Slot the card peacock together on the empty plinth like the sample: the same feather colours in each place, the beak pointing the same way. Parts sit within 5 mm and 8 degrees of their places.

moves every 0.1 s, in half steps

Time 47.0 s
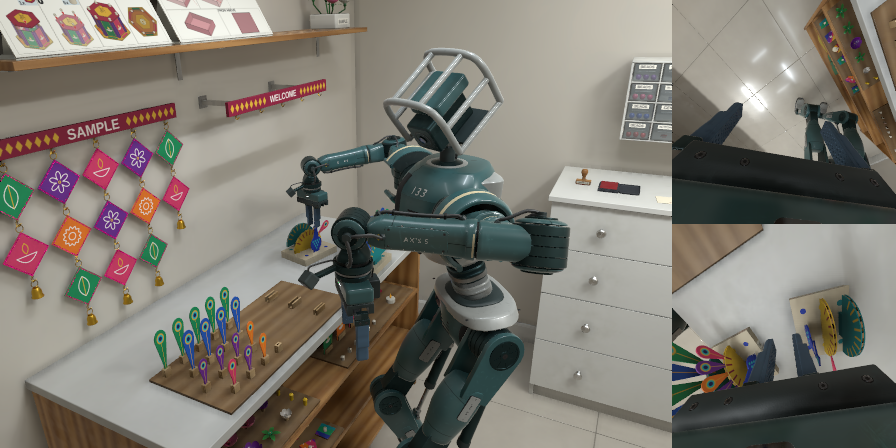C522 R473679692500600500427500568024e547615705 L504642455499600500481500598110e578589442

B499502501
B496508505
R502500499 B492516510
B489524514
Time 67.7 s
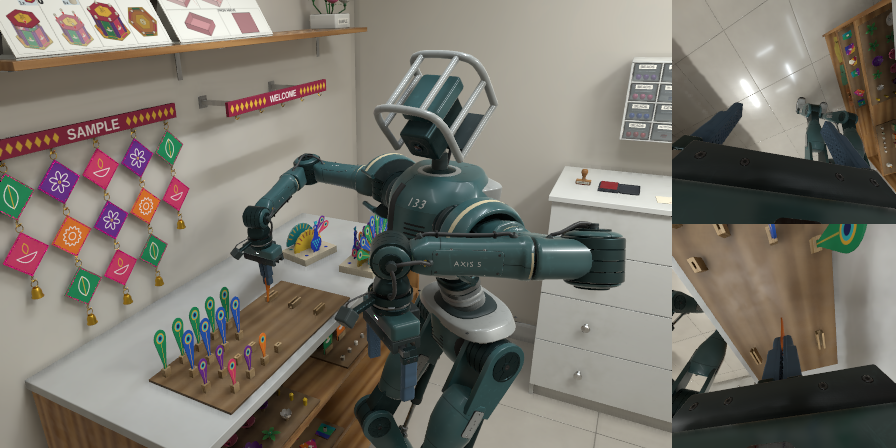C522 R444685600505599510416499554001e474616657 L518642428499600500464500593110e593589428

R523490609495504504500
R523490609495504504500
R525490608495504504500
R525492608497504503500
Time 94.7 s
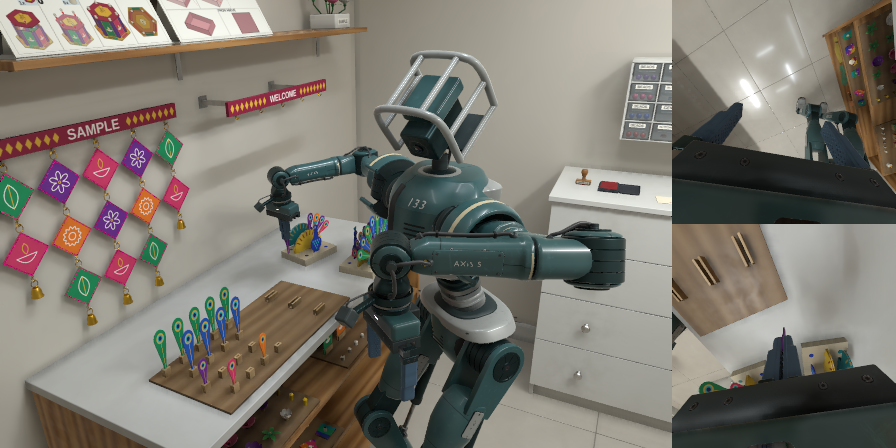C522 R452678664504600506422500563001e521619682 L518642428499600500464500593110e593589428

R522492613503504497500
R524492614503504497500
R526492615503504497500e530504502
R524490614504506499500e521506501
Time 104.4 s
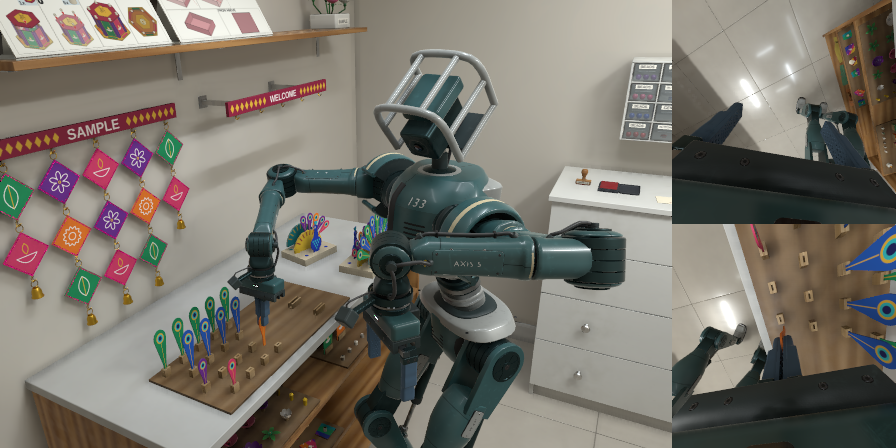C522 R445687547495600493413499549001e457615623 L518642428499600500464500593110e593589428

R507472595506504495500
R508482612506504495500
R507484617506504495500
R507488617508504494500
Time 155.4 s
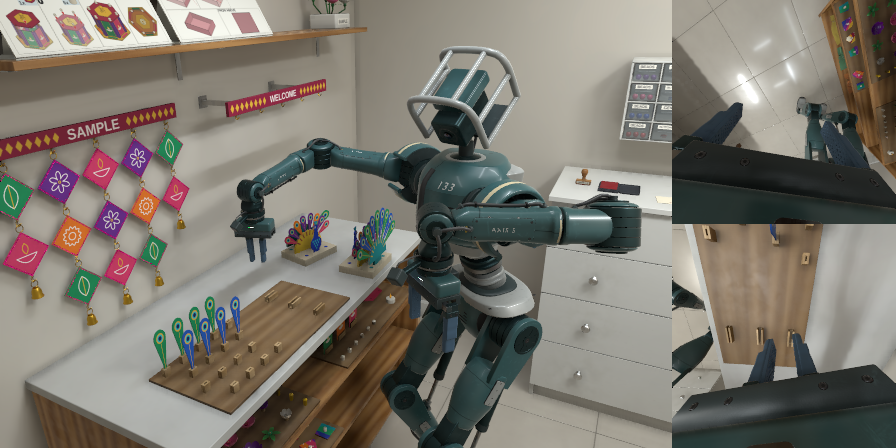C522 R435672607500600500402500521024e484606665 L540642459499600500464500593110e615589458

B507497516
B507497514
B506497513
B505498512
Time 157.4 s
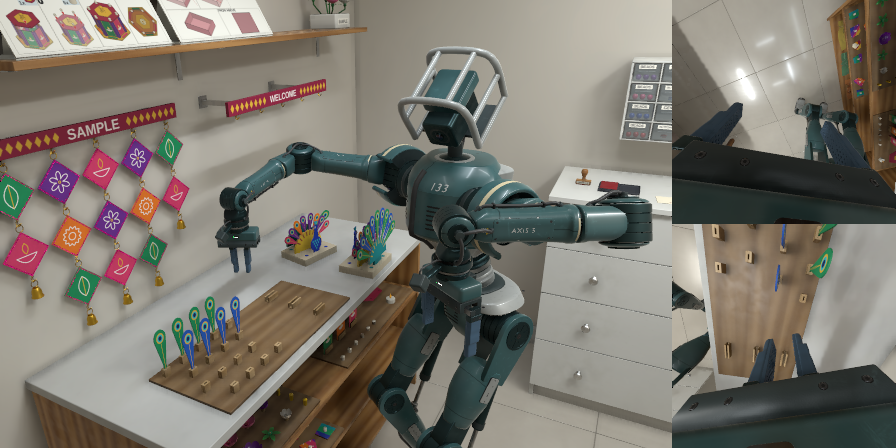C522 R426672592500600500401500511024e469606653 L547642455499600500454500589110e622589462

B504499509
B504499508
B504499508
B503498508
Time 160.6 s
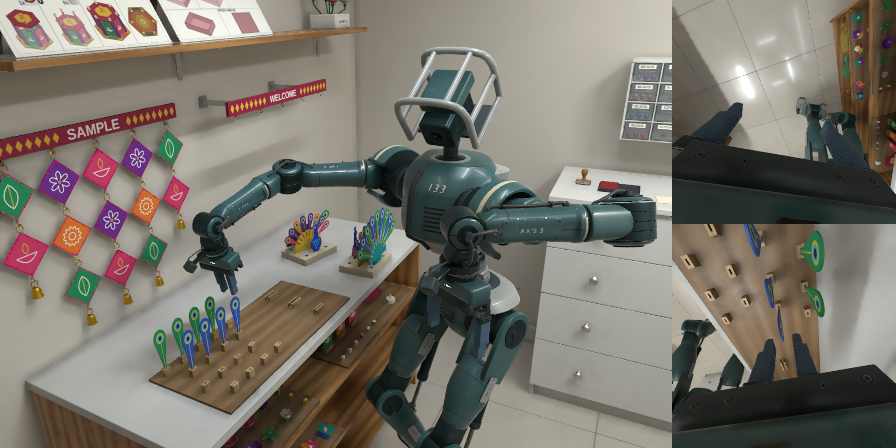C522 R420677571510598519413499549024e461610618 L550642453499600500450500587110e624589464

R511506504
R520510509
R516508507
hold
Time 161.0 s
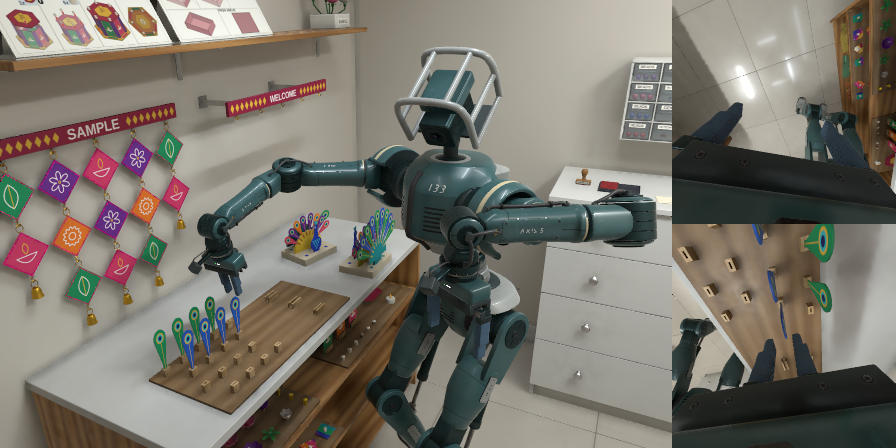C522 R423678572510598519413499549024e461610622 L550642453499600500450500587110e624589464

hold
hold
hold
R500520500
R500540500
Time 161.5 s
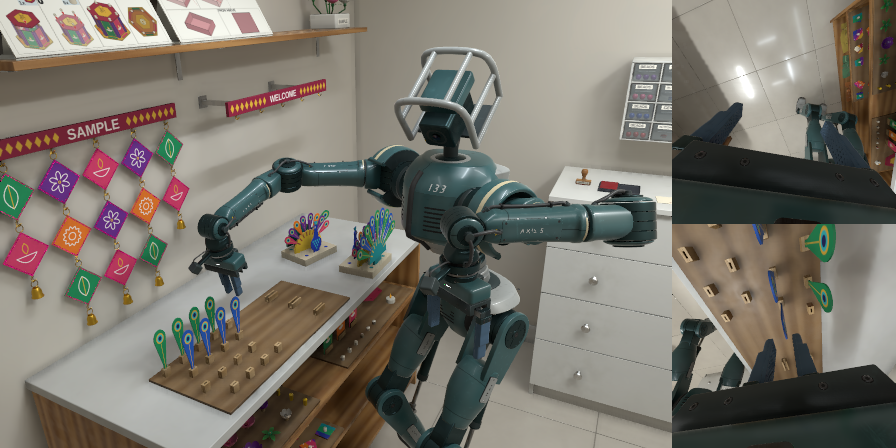C522 R423679572510598519413499549024e461611621 L550642453499600500450500587110e624589464

R500550500
R499544498
R500532500
R500520500
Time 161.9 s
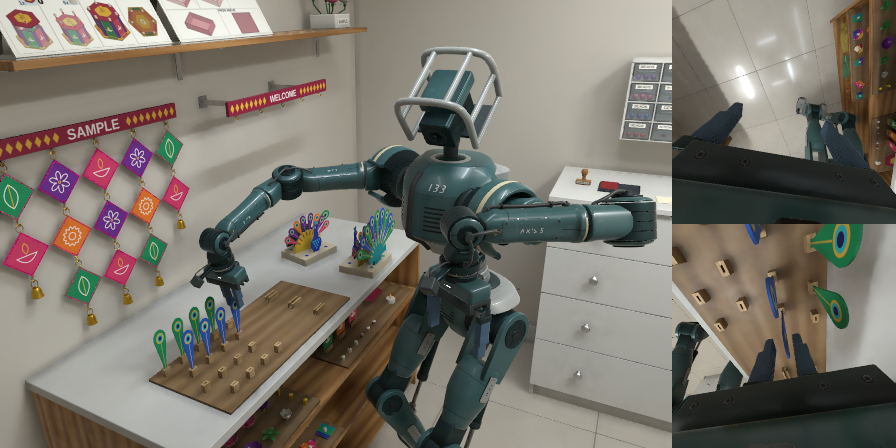C522 R423688572510598520413499549024e461616620 L550642453499600500450500587110e624589464

R500510500
R500506500
R500502500
hold
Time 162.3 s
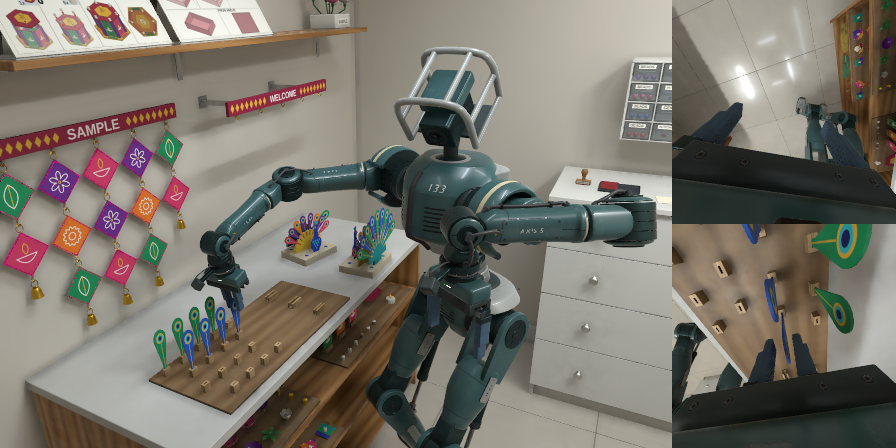C522 R423690572510598519413499549024e461617620 L550642453499600500450500587110e624589464

R500500500502500499476
hold
hold
hold
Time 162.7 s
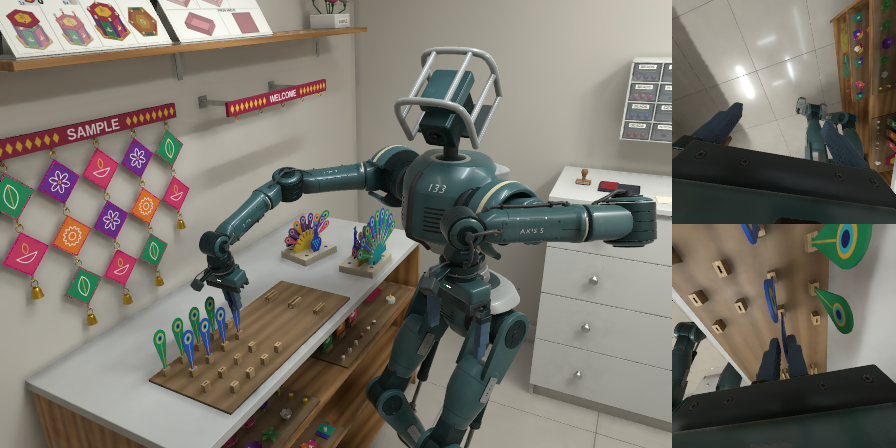C522 R423690572510597520413499549007e461617619 L550642453499600500450500587110e624589464

hold
hold
hold
hold
R500474500
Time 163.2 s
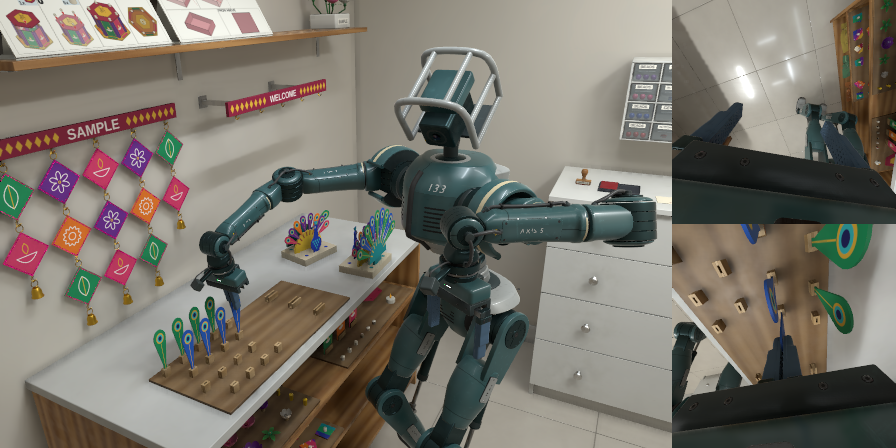C522 R423690572510597520413499549001e461617619 L550642453499600500450500587110e624589464

R501450502498500501500
R503438513497500503500
R508446532495500504500
R513466561491502508500
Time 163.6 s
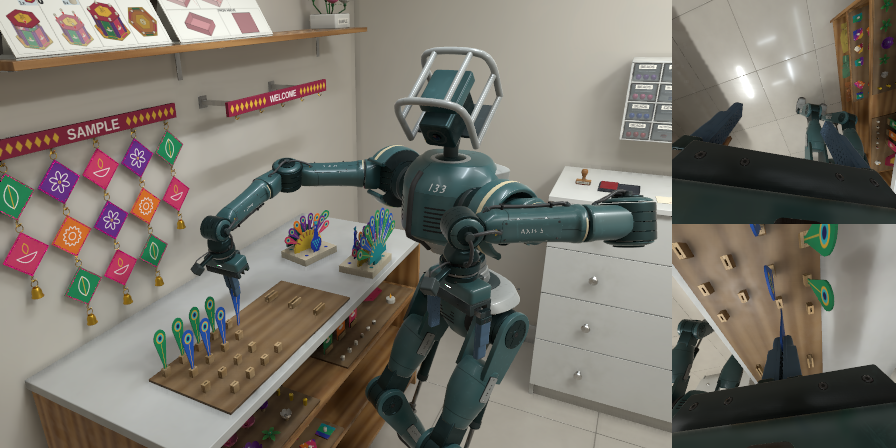C522 R424679575509598518413499549001e460610626 L550642453499600500450500587110e624589464

R520484589488504510500e510474631
R524490606485506510500e523478643
R526488610485506510500
R528488608485504510500
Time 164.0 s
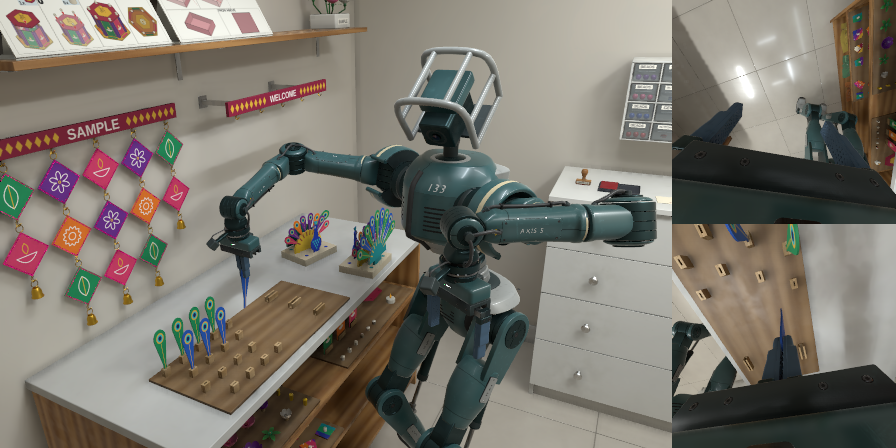C522 R427676592502600509414497552001e465606655 L550642453499600500450500587110e624589464

R527488607486504511500
R527486607488504510500
R528482608486504508500
R526482610486504508500
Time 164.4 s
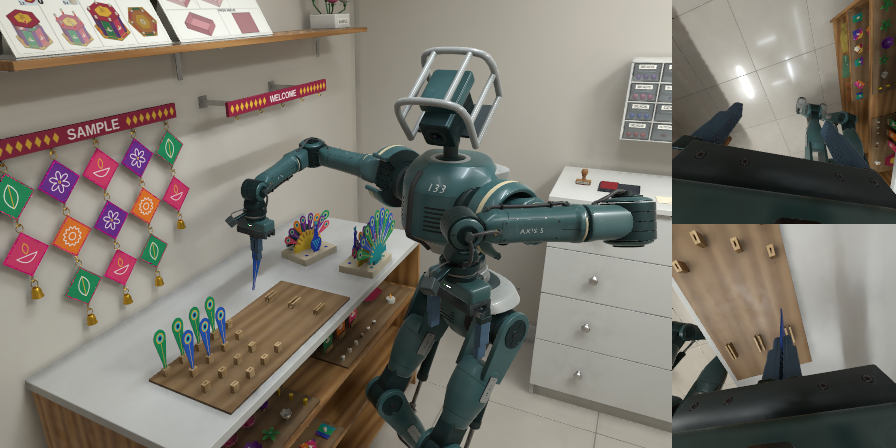C522 R434673618494600497416496555001e480609681 L550642453499600500450500587110e624589464

R525482608488504510500
R525480608488504510500
R528480608489504509500
R528480608488504507500e608550552
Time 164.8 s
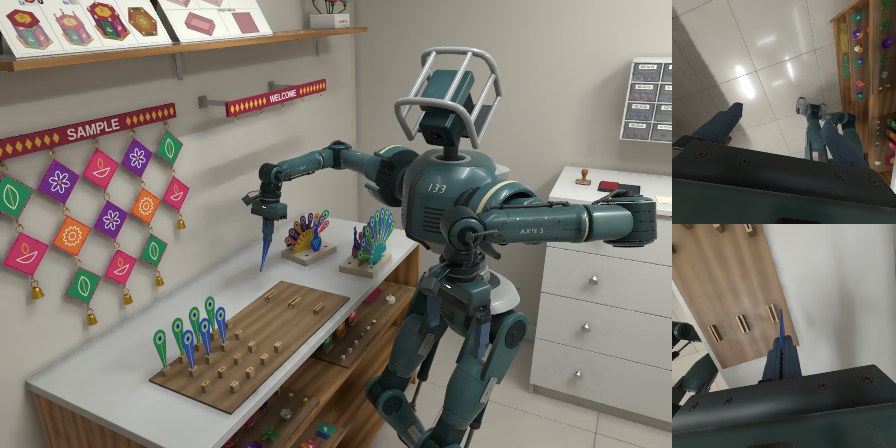C522 R438670638487599489418496557001e502618699 L550642453499600500450500587110e624589464

R525478608488504507500e607552540
R525478608486504508500e601550527
R528478608489504509500e592546516
R528480608489504509500
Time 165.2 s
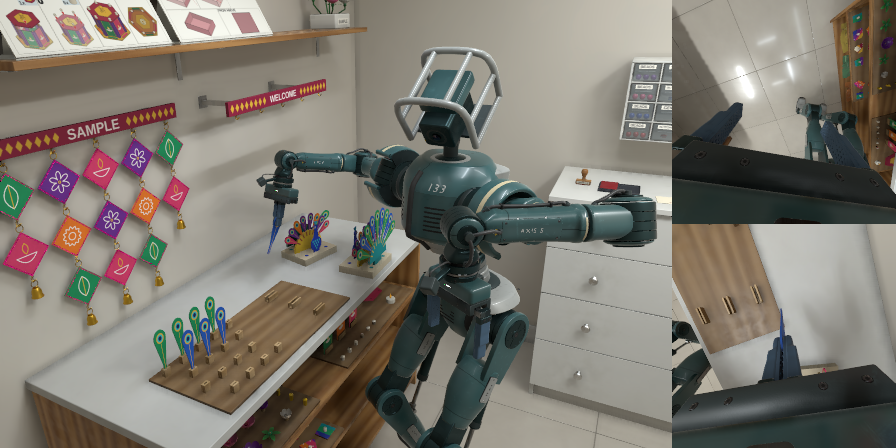C522 R445664663480596479420496560001e523628705 L550642453499600500450500587110e624589464

R528482608489504509500
R529484607489504509500
R532486607491504508500e556524496
R535490608491504508500e546524494
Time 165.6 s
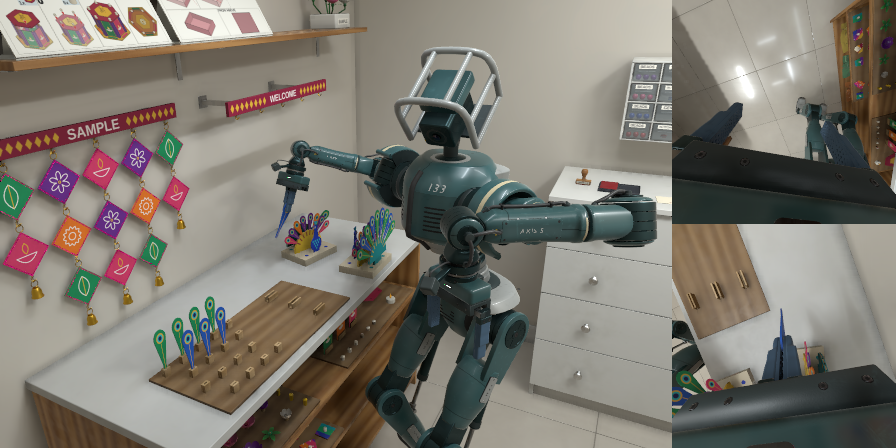C522 R450661683474593472422497562001e538634706 L550642453499600500450500587110e624589464

R535494608491504508500e536518494
R538498608489504506500e527510496
R539502607489502506500e520506497
R543508604492502506500e516504497
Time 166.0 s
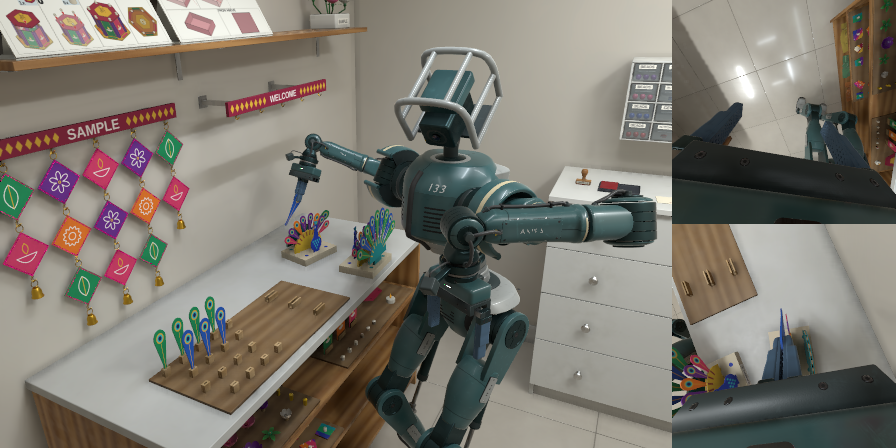C522 R458660706469589466423498564001e544637705 L550642453499600500450500587110e624589464

R544514603492502506500e512500498
R547520601494502505500e506496501
R549526599495502504500e497490503
R550534598495502504500e490488503
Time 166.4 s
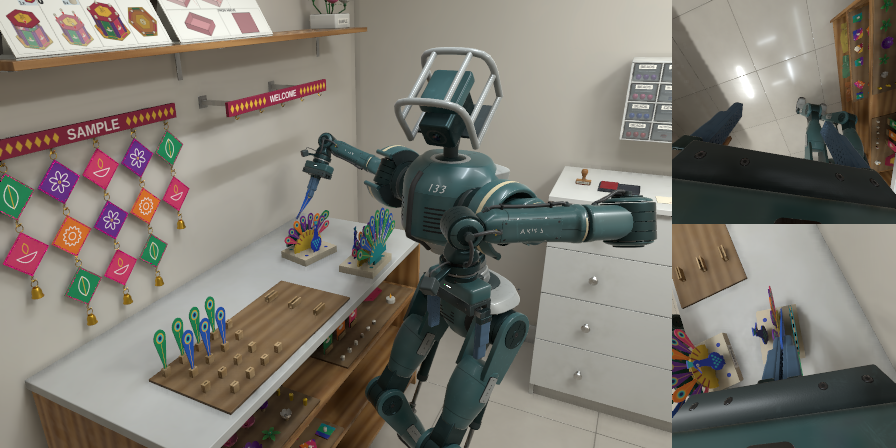C522 R469664730464584460424498565001e545637705 L550642453499600500450500587110e624589464

R554540593495502504500
R551544582
R543544566500502500500
R520540535500500500500
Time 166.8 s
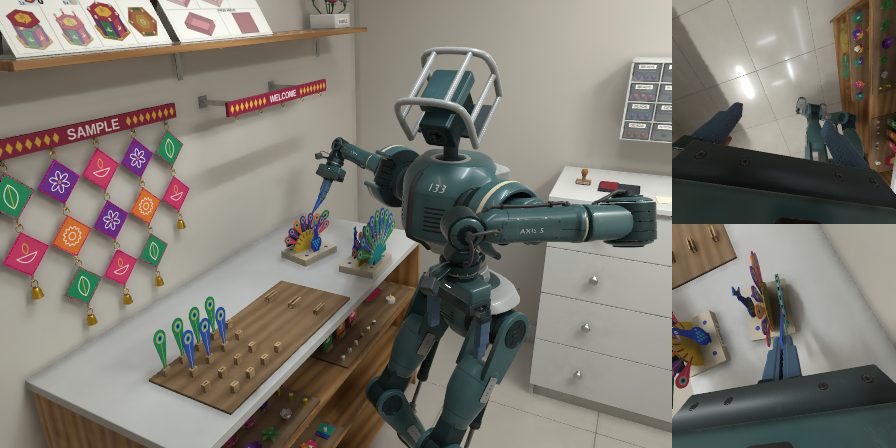C522 R480673747461582458425499566001e541633706 L550642453499600500450500587110e624589464

R502534509
R493518498
hold
hold
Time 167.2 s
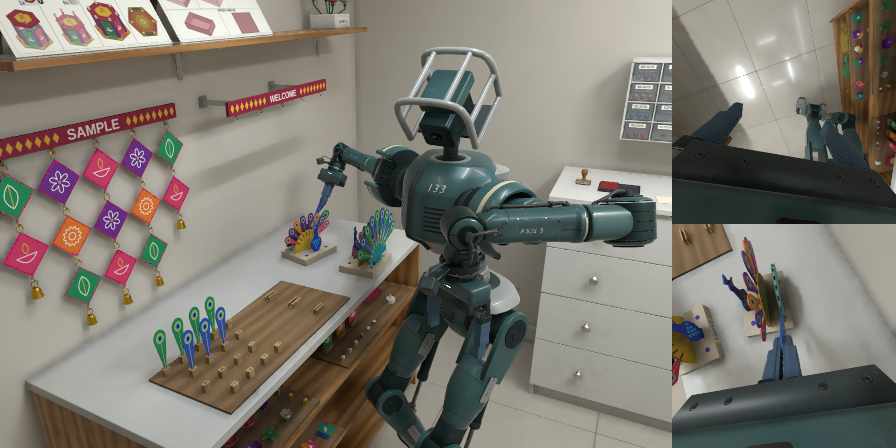C522 R480678748462582458425498566001e539634706 L550642453499600500450500587110e624589464

hold
hold
R499502498500502500500
R498506494499504498500
R498508491499506498500
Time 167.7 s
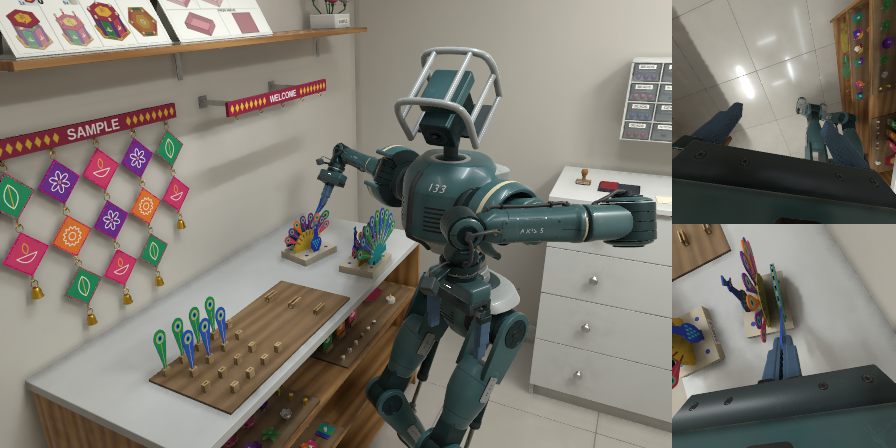C522 R480678748461582459426499567001e540635706 L550642453499600500450500587110e624589464

R497506493
R498506494
R495508494
R495508494
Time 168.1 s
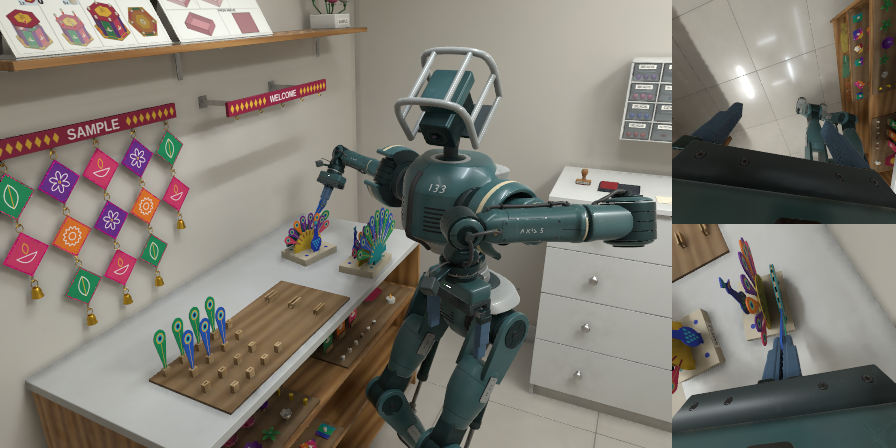C522 R479680746461583459427499569001e541636705 L550642453499600500450500587110e624589464

R493506495
R493506495
R495508494
R495508494
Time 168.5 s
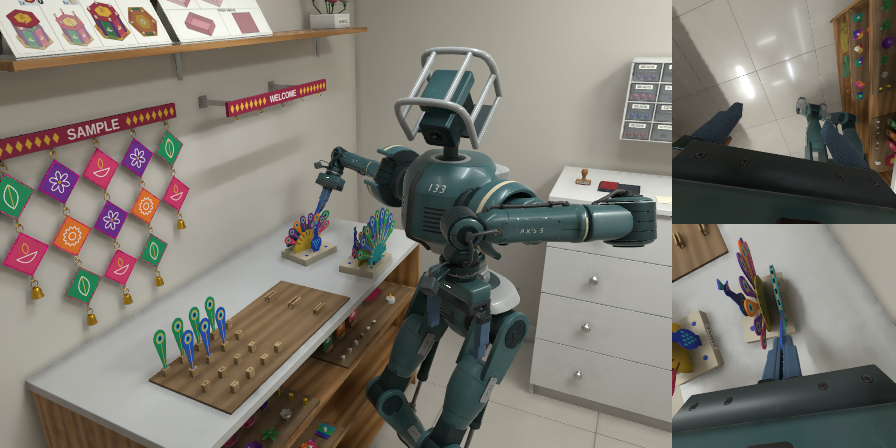C522 R478681745461583459427499568001e541637705 L550642453500600500450500587110e624589464

R496508495
R496506495
R495506494
R493506495
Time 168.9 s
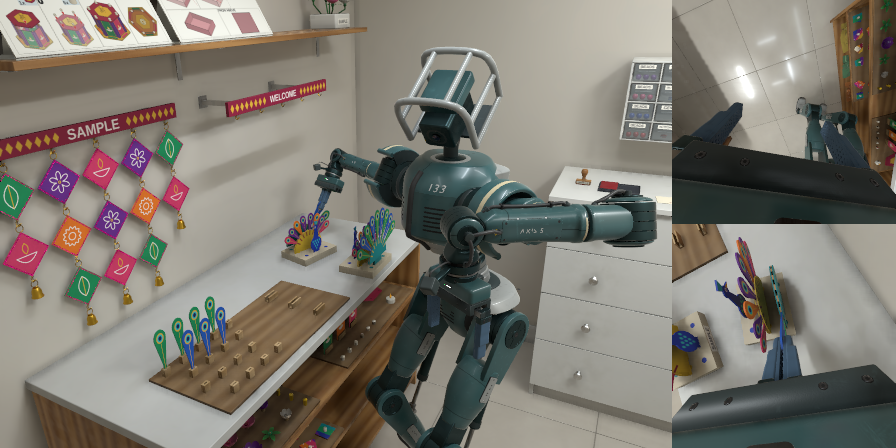C522 R477682744461583459427499568001e542639704 L550642453499600500450500587110e624589464

R495506497
R497506497500500500523
hold
R499504498
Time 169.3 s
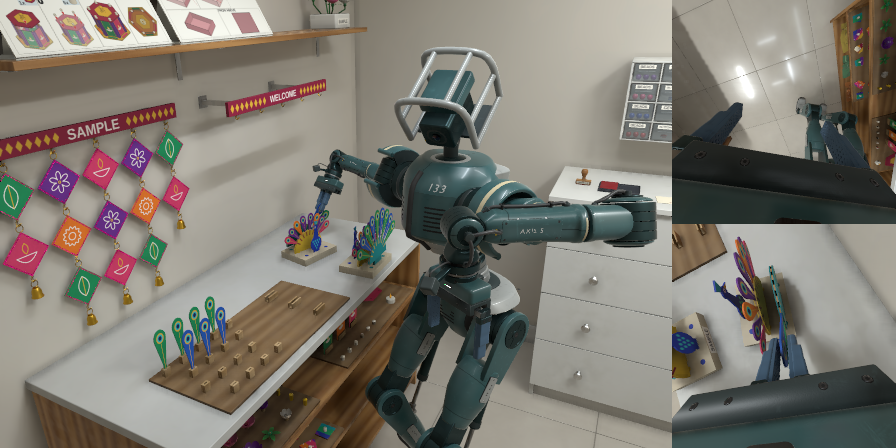C522 R476684743461582459427499569016e542639704 L550642453499600500450500587110e624589464

hold
hold
hold
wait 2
R510482510
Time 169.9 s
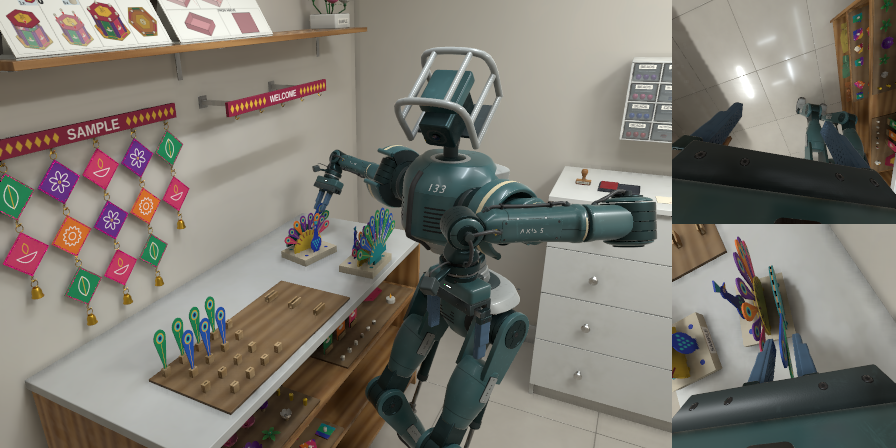C522 R476684743461583459427499569024e542639704 L550642453499600500450500587110e624589464

R518462516e498484507
R517438509502500496500
R507424492505500493500
R495420468512500490500
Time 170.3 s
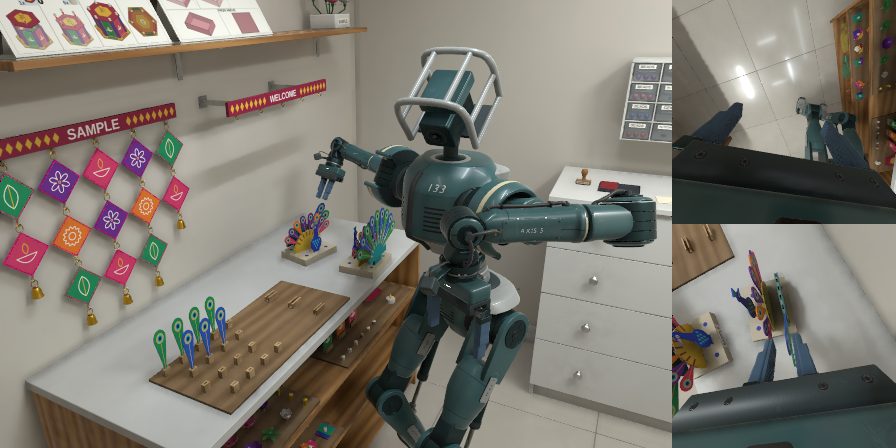C522 R479670744463585461427500569024e543634705 L550642453499600500450500587110e624589464

R485428446514500486500e541464503
R477454426519500482500e535470502
R472484417519500479500e523482500
R470512411522500480500e510496500
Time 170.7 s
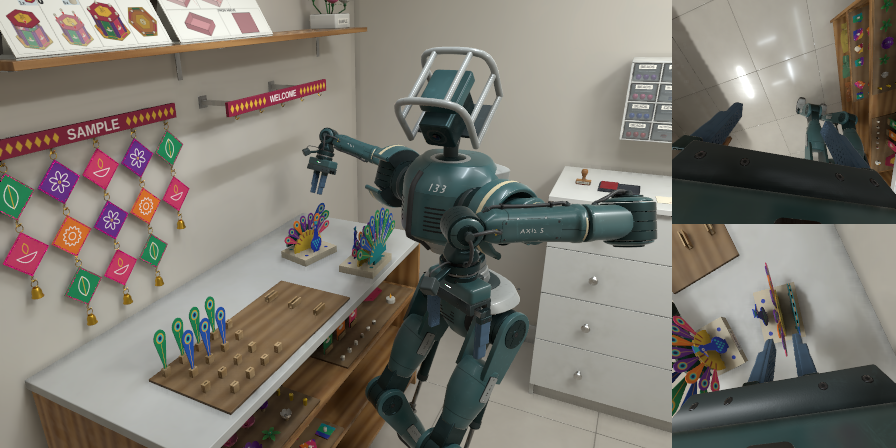C522 R474662728475593474427500569024e551629706 L550642453500600500450500587110e624589464

R473530412521500478500
R477536411521500478500
R484534410522500480500
R493528411521500481500e481486505
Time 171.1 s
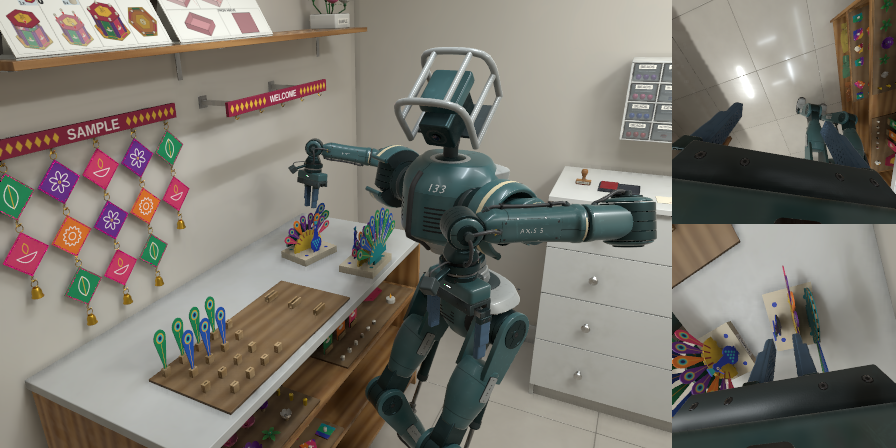C522 R470669710490599490427499569024e550627706 L550642453500600500450500587110e624589464

R501522415519500482500e478488505
R506516431514500486500e480492503
R510510451510500490500
R506504475
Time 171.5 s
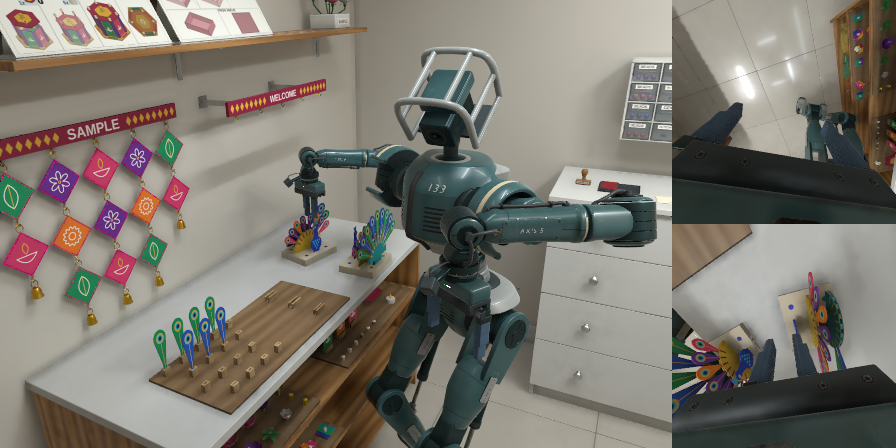C522 R471672697500600500427499568024e546625707 L550642453499600500450500587110e624589464

hold
hold
hold
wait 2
B500504500
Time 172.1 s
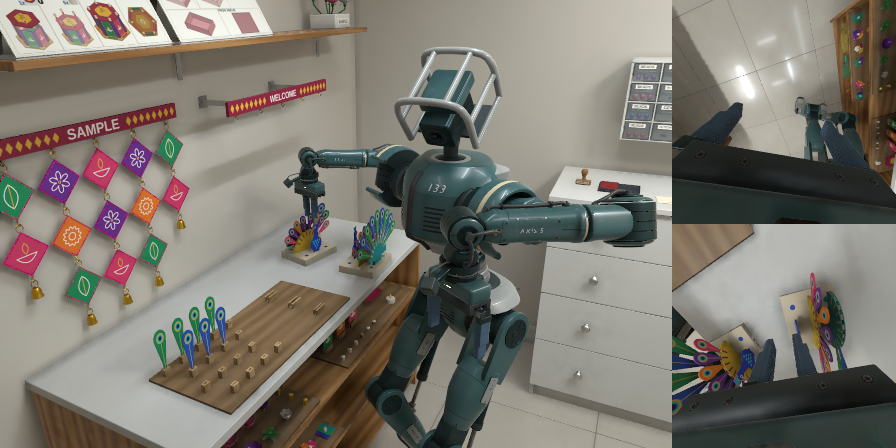C522 R471672696500600500427500569024e546624707 L550642453500600500450500587110e624589464

B499512501
R502498499 B499521502
B499527502
B499531502
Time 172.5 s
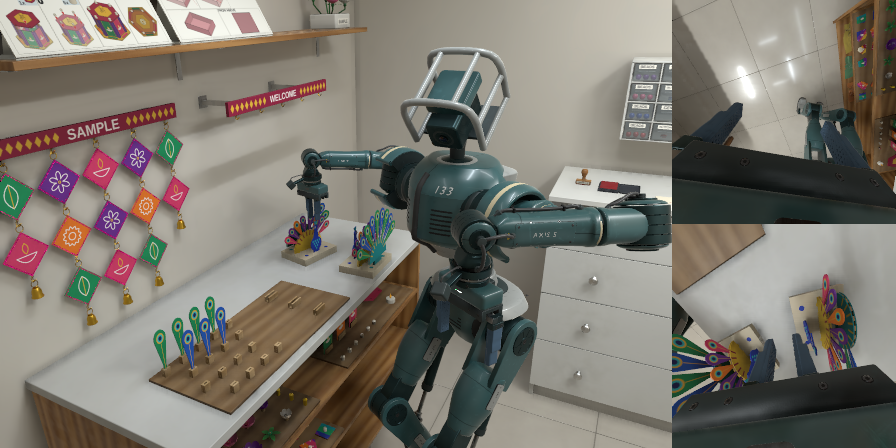C522 R474672690500600500427500568024e549624701 L554642447499600500450500587110e629589458

B498532502
B498531502
B499527502
B500521501
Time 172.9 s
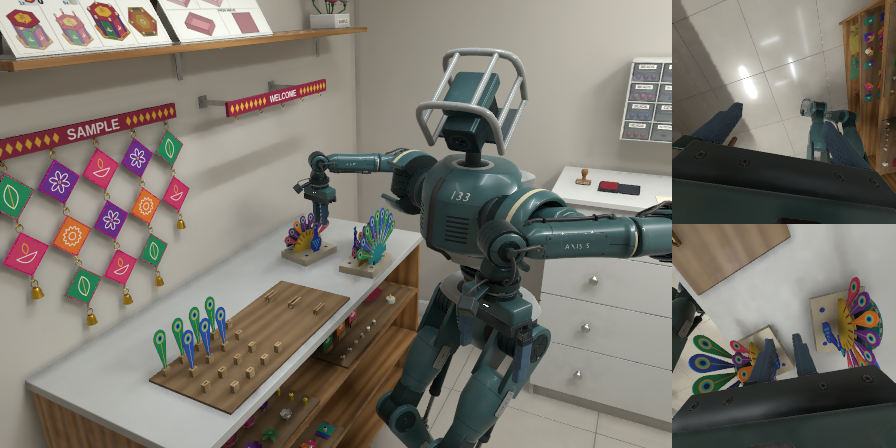C522 R481672678499600500427500568024e556624690 L562642435499600500449500586110e636589448

B500513501
hold
B500499500
B502496500
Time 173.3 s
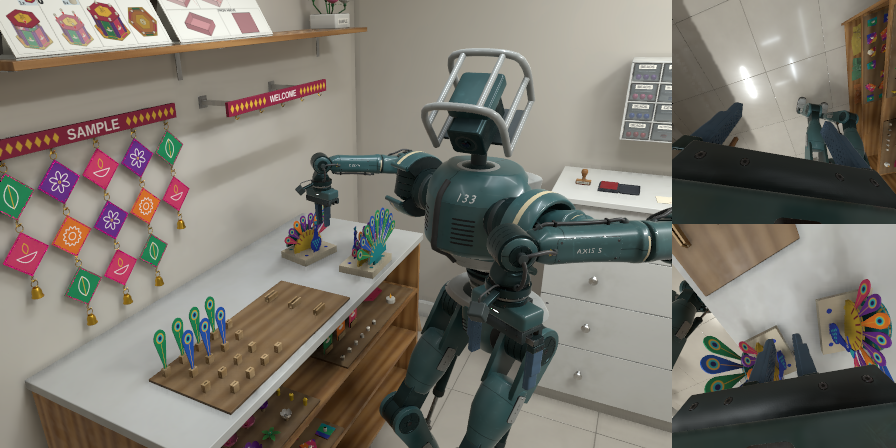C522 R482672675500600500426500568024e557624687 L564642433499600500449500586110e638589445

B503496500
B504496500
B505495500
B506494501
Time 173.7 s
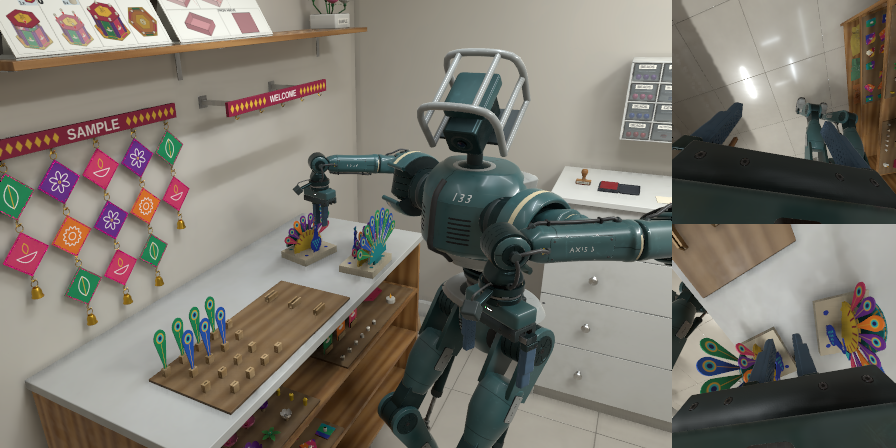C522 R480672676500600500426500568024e555624688 L562642434499600500449500586110e636589446

B507493501
B507493500
B507493500
B507493500
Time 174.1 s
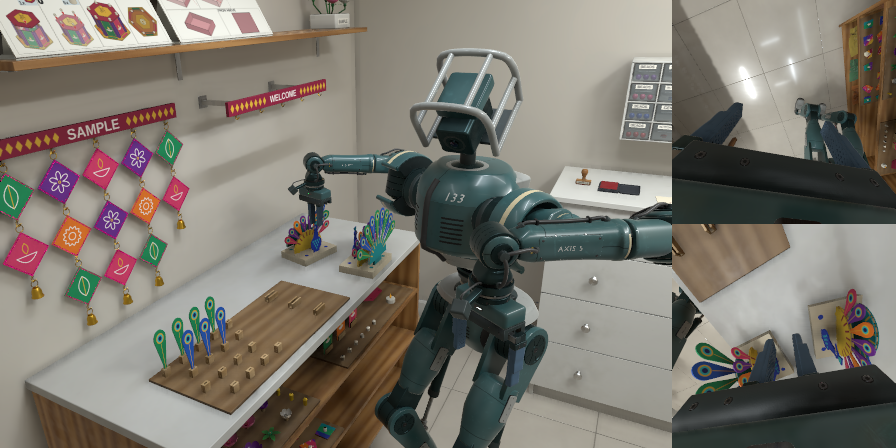C522 R476672677500600500426500568024e551624689 L558642435499600500449500586110e632589447

B507493501
B507493500
B506493500
B505494500
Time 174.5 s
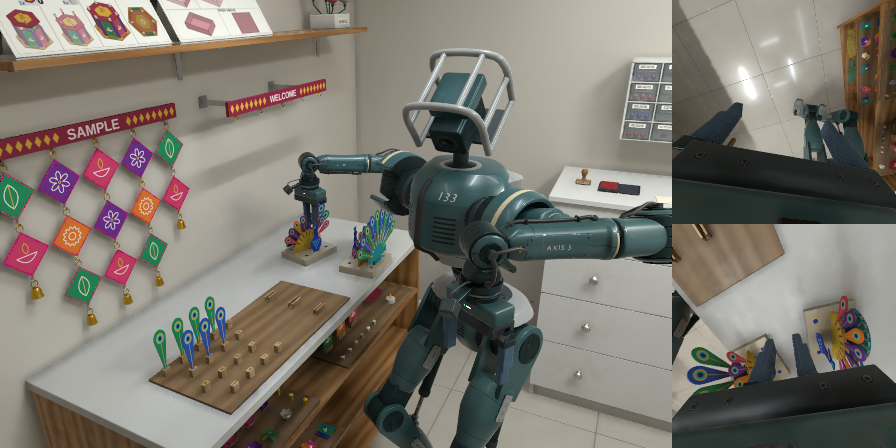C522 R472672678500600500426500568024e547624690 L554642436500600500449500586110e628589448

B505495501
B504497500
B502498500
hold
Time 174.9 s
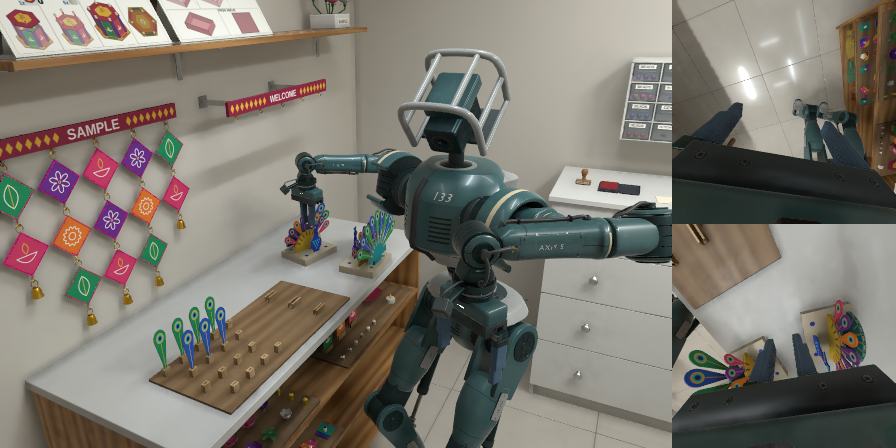C522 R469672679500600500426500568024e544624690 L552642436500600500449500586110e626589448

B500499500
hold
B502499500
B503498501
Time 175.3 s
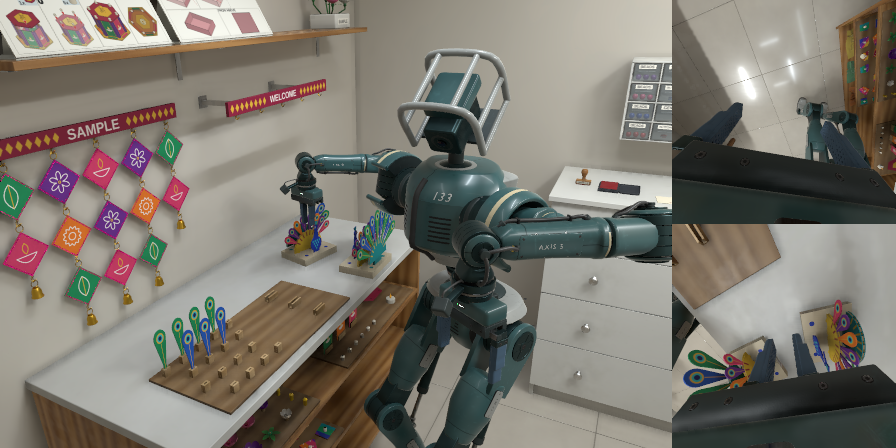C522 R469672679500600500426500568024e544624691 L552642436500600500449500586110e626589449

B503497500
B503497500
B503497500
B503496501
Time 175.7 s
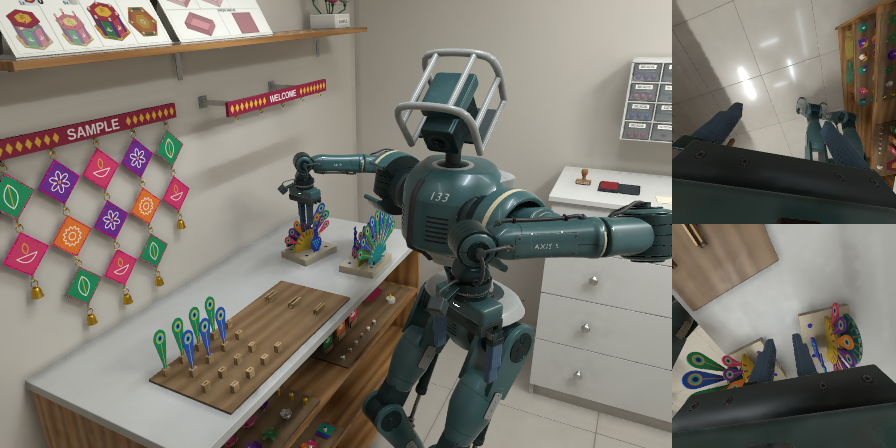C522 R467672679500600500426500567024e542624691 L550642437499600500449500586110e624589449

B503496500
B504496500
B504496500
B503496500
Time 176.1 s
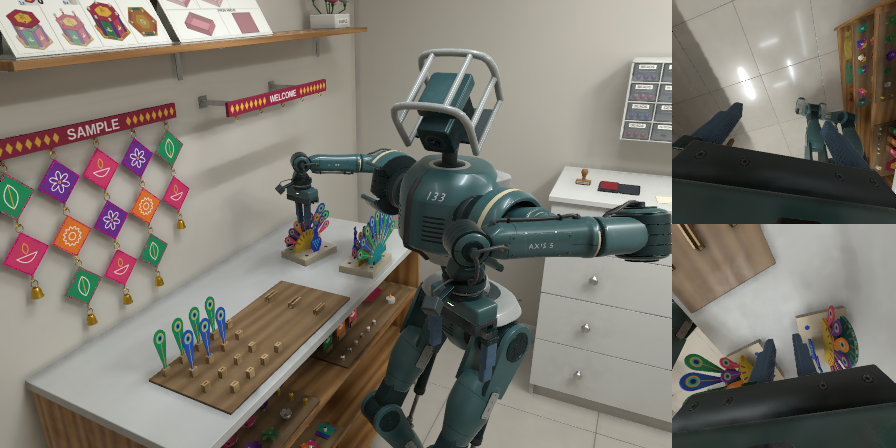C522 R465672680500600500426500567024e540624692 L548642437499600500449500586110e622589450

B503497500
B503497500
hold
B502498500
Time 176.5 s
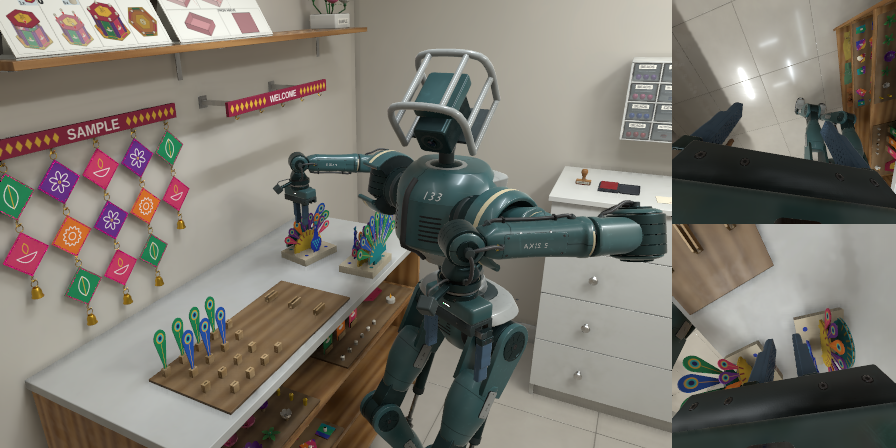C522 R464672680500600500426500567024e538624692 L546642438499600500449500586110e620589450

hold
hold
hold
hold
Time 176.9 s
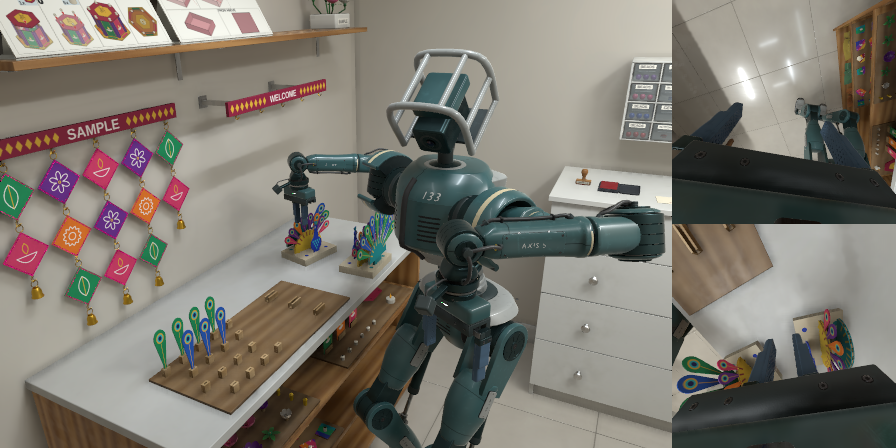C522 R463672680500600500426500567024e538624692 L546642438500600500449500586110e620589450

hold
R497500497
R488500479502498499500
R477502455
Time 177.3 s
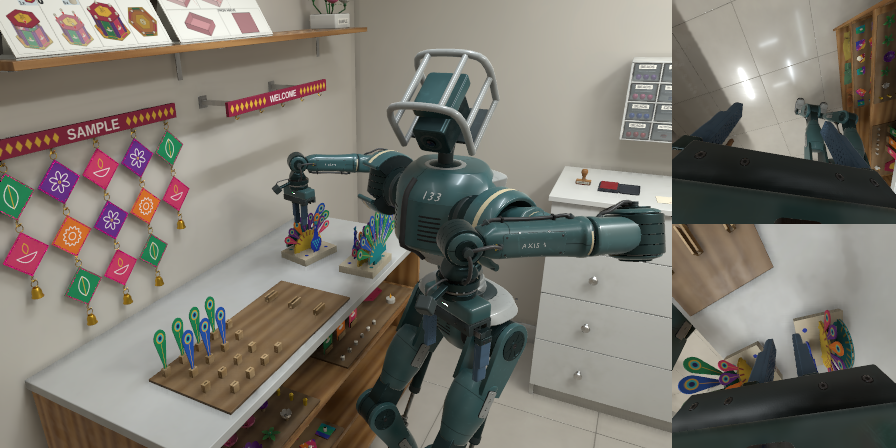C522 R463672680500600500426500567024e537624692 L546642438499600500449500586110e620589450

R462502430503496497500
R454502414503494497500e419494498
R448502403505494496500e405494494
R447502402503494497500
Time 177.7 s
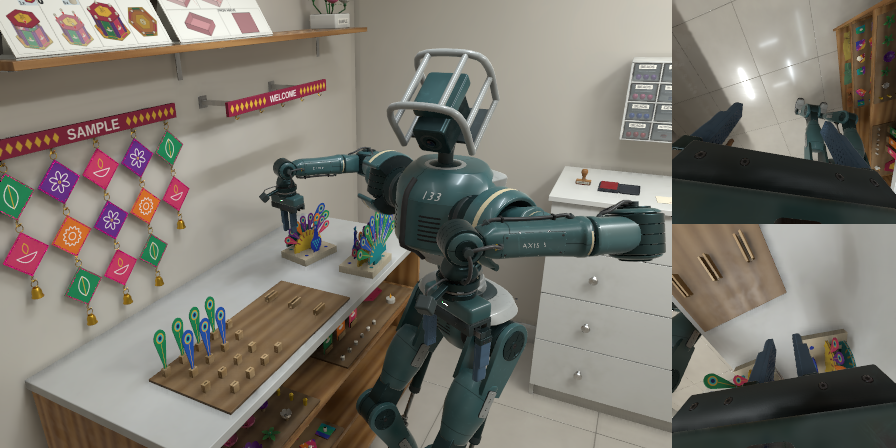C522 R453672662502600503424499565024e521622692 L546642438499600500449500586110e620589450

R448502403503494497500
R448500403503494497500
R447500404503496497500
R447502404503496497500
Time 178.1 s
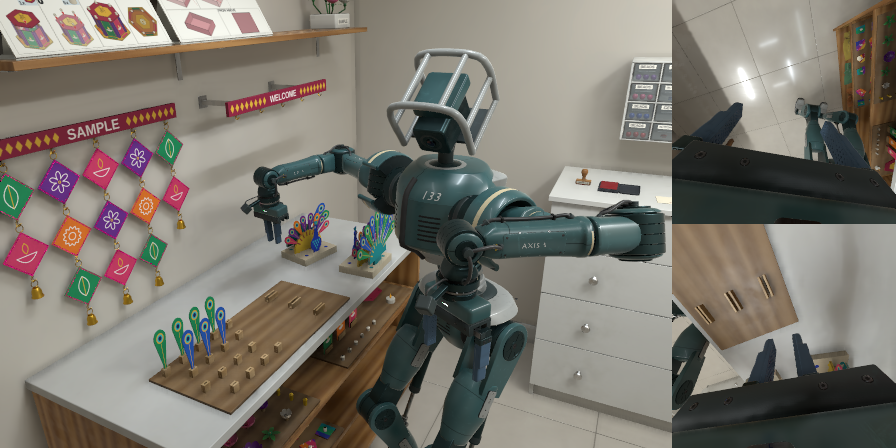C522 R442672641504600506421499561024e499617686 L546642438500600500449500586110e620589450

R448502403504494499500
R448502403504494499500
R448500403503494497500
R447500404503494497500
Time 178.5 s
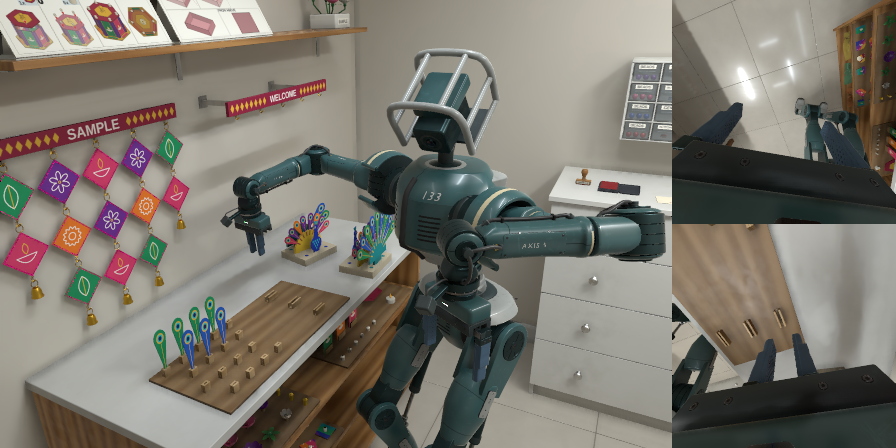C522 R431673621505599510419499558024e478614672 L546642438500600500449500586110e620589450

R447500404503494497500e423484413
R448500403505494496500e427480402
R445500403505494496500
R445502403504494499500
